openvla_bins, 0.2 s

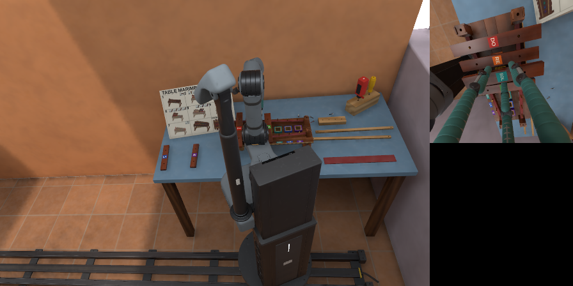R 192 -124 1552, 7 70 71, -44 -62 65, 48. Base. Camera 1329, -15 -67 -73

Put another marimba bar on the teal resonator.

171 129 121 132 131 124 78 128 128 128
